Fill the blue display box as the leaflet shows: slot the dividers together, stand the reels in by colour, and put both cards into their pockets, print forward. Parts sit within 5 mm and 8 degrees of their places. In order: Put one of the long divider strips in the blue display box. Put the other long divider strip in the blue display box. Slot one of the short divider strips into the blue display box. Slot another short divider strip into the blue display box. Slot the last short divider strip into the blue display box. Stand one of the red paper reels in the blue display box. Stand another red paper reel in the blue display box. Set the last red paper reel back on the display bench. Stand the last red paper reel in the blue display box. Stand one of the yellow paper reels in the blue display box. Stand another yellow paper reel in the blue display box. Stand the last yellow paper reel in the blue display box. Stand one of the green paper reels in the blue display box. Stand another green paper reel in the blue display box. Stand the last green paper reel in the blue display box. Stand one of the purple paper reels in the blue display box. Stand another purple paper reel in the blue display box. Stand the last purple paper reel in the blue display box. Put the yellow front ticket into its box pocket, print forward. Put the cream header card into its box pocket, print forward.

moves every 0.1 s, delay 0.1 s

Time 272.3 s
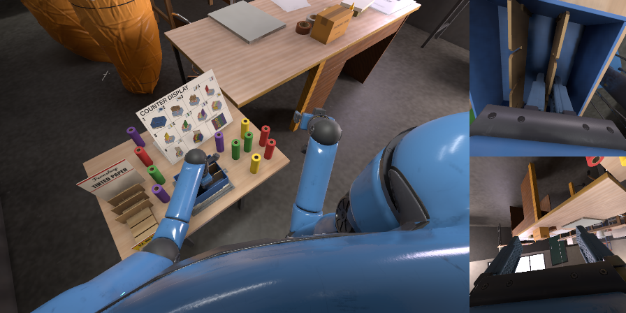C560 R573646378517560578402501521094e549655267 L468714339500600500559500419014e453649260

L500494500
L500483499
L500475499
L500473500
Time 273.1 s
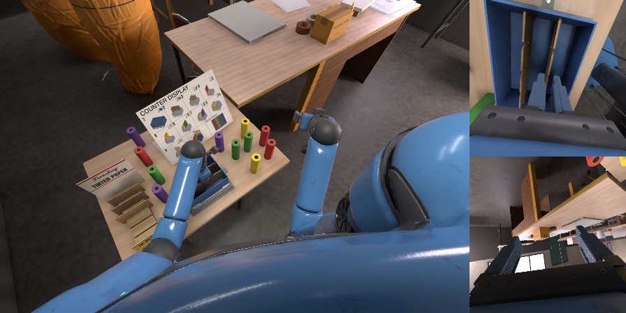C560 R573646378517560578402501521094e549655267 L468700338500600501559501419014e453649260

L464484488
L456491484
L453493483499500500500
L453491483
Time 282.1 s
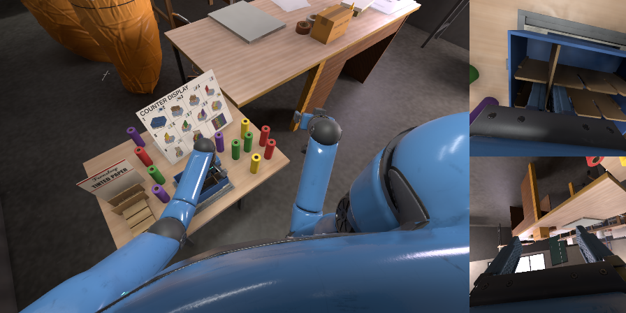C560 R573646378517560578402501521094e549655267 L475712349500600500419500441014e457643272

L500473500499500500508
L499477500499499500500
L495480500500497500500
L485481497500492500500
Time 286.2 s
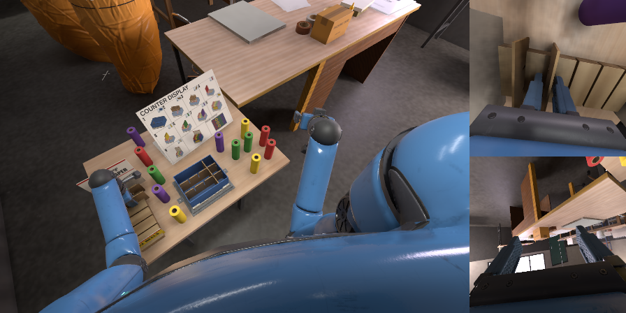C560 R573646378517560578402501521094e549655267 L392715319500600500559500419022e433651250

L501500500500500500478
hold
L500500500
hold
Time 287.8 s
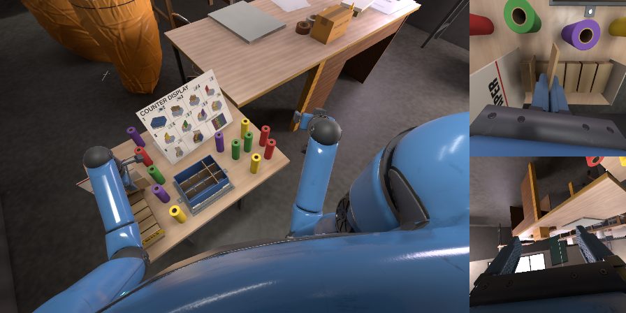C560 R573646378517560578402501521094e549655267 L402691329500600502541501409007e433650255

L537494519500519499500
L540493514500519499500
L542494509499519499500
L542495504498519499500
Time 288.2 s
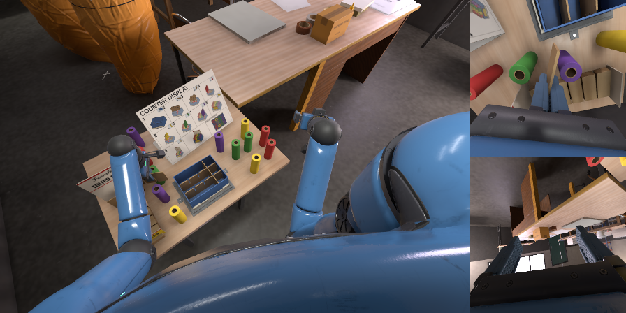C560 R573646378517560578402501521094e549655267 L420689336502600501512501401007e437649260

L541497501498519498500
L540499501498519499500
L538499502499519500500
L535498504500519500500
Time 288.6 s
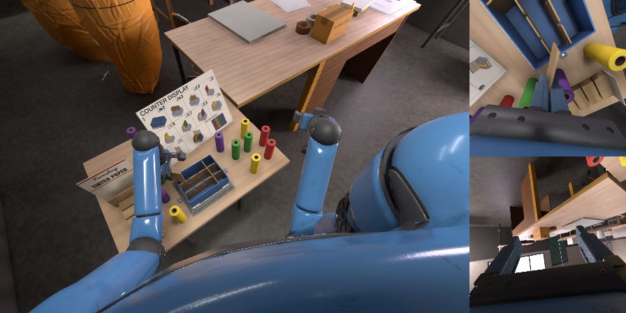C560 R573646378517560578402501521094e549655267 L438688337502600498482498402007e443649261

L534497507501519500500
L534495508501519500500
L533494508501519501500
L533497508501518501500
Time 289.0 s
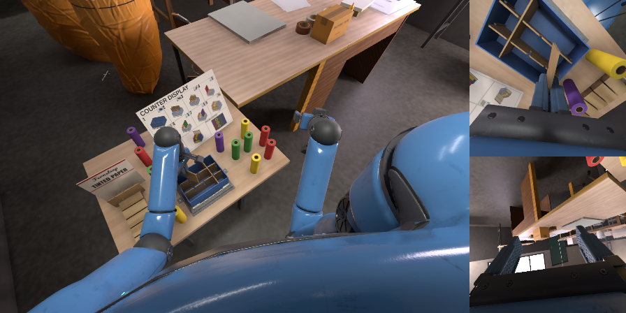C560 R573646378517560578402501521094e549655267 L453686340501600498454499411007e448648263

L532503507501517500500
L522509505502512499500
L511514502501506499500
L504510500
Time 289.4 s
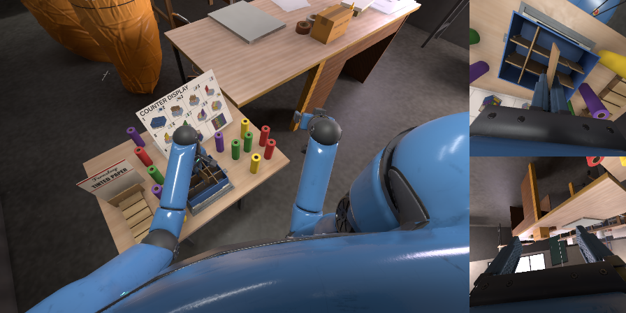C560 R573646378517560578402501521094e549655267 L464689343500600500436500423007e452647266

L501503499500501500500
hold
hold
L502499498
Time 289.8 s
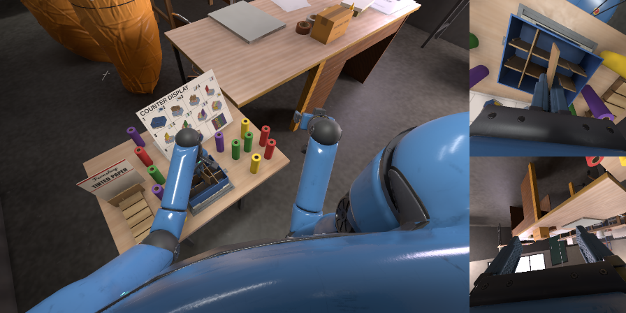C560 R573646378517560578402501521094e549655267 L466691342500600500435500424007e453647265

L504500497
L503502498
L501503499
L500505499
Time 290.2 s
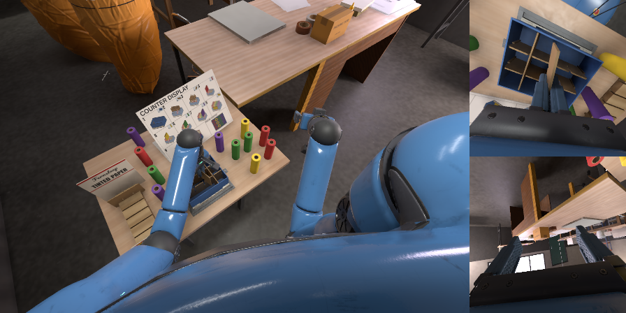C560 R573646378517560578402501521094e549655267 L466691342500600500435500424007e453647265

L500506500
L499505500500504500500
L499503499500510500500
L499502499500513500500
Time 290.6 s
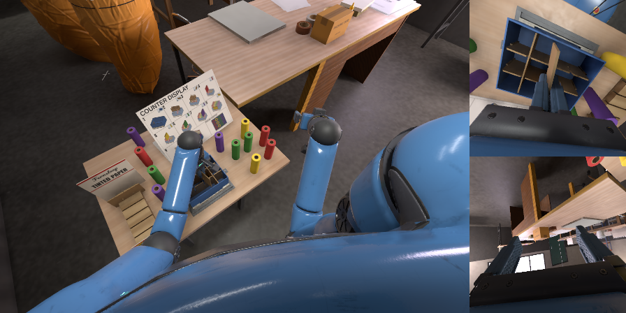C560 R573646378517560578402501521094e549655267 L466693342500600500431500427007e453647264

L499502499501514500500
L499506499500510500500
L500510499500504500500
L500519500
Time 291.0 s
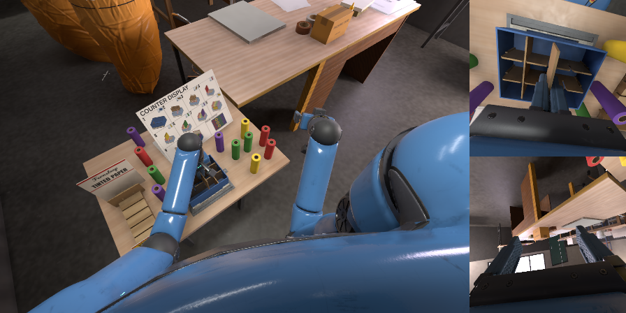C560 R573646378517560578402501521094e549655267 L466696341500600500420500440007e453648263

L500527500
L500530500
L500530500
L500532499
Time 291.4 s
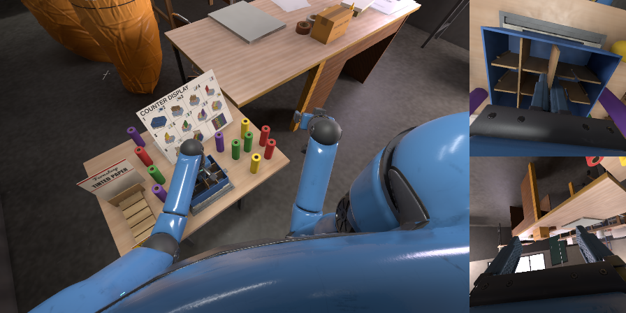C560 R573646378517560578402501521094e549655268 L466704342500600499420500440007e452648264

L499538499
R499501509 L499503506499500500500
hold
hold
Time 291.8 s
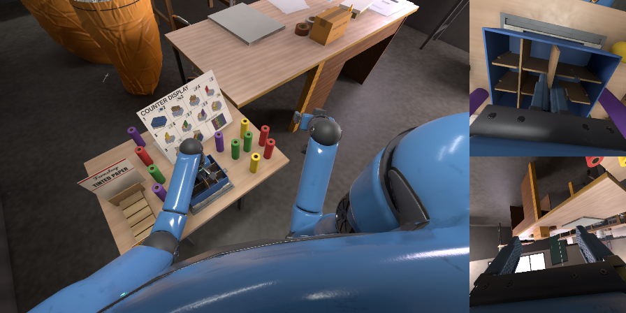C559 R573645379517560578402500521094e549655269 L466704344501600499420501440007e452647266

hold
hold
R499502501 L499503504
L499502503
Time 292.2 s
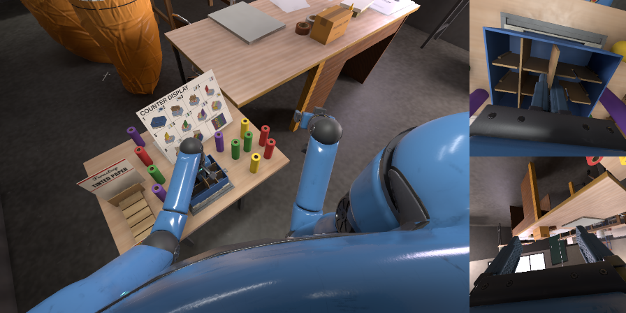C559 R573644379517560578402500521094e549655270 L466704343501600499420500440007e452647266

L499501503
L499500502
L499500501
L499499501
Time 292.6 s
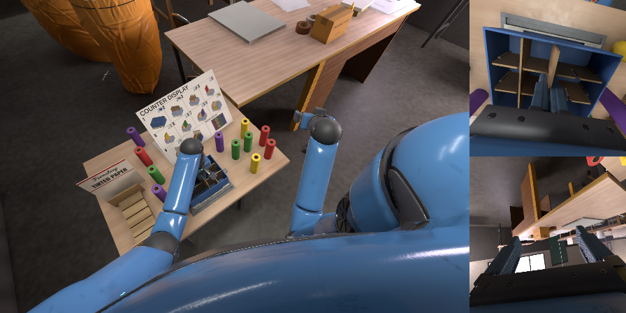C560 R573645378517560578402501521094e549655268 L466704342501600498420500440007e452647264

L499498500502500501500
L499496499502500501500
L495496497502500501500
L491498494
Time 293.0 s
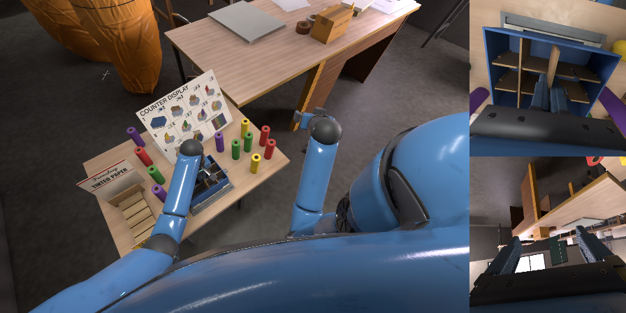C560 R573645378517560578402501521094e549655268 L466703341500600500420501441007e452648262

L492500495
hold
L499500500
hold
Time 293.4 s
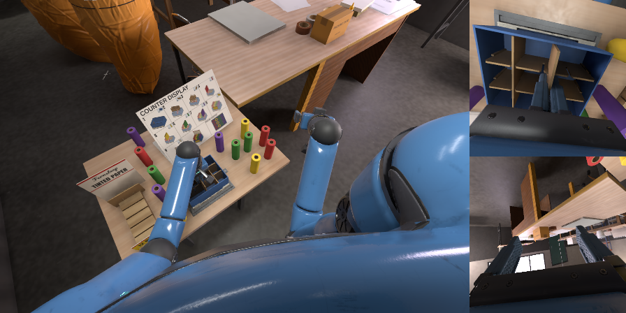C560 R573645378517560578402501521094e549655268 L464703340500600501420501441007e451649260

hold
L500501500
L500503500499500501510
L500503499498500500506
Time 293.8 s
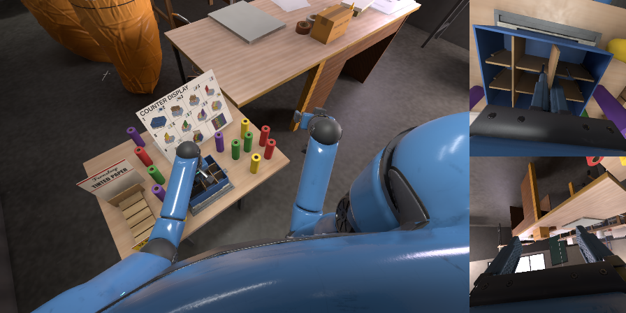C560 R573645378517560578402501521094e549655268 L463703340500600501420500440007e451649260

L500501500499500500500
hold
hold
L498500502
